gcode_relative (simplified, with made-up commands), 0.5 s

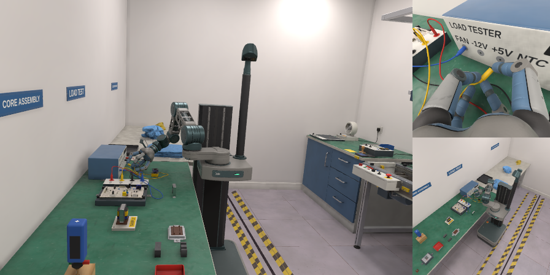R -86 -509 47, 50 -68 -54, -73 0 -68, 3, tips 0 -13 157, 44 0 157, 0 9 156, -32 0 158. Base. Camera 1808 -324 607, -97 14 -18, 13 99 6

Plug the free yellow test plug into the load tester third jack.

G91 G1 X0.6 Y-12.6 Z-6.9 A1.3 B-0.3 C1.3 S0.0
